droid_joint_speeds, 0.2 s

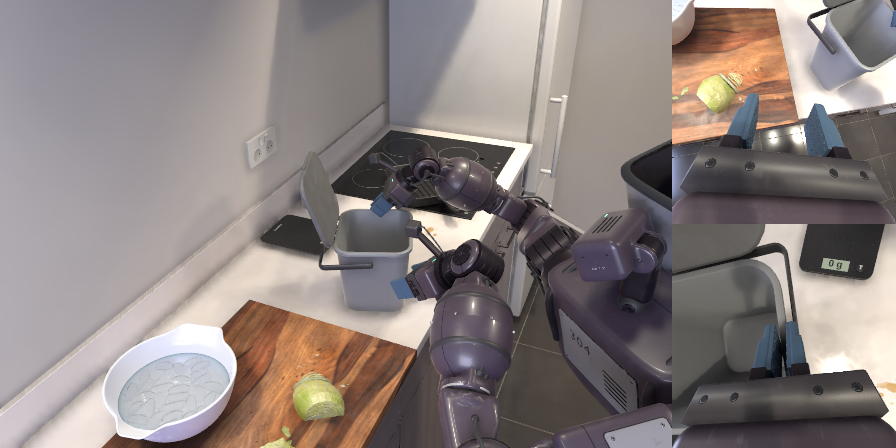R joints -29 55 73 119 -107 81 12, 333 -691 193, 61 -27 -74, -41 -91 -1, 9. L joints 102 15 -52 116 -130 80 55, 441 -242 290, 38 -72 -58, -88 -47 1, 54. Torso joints 186. Camera 833 623 981, -24 -83 -51, -95 31 -5

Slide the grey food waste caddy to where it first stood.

[-0.09, -0.08, 0.06, 0.12, -0.36, 0.09, 0.52, 1.00, 0.00, 0.00, 0.00, 0.00, 0.00, 0.00, 0.00, 0.43, 0.000]
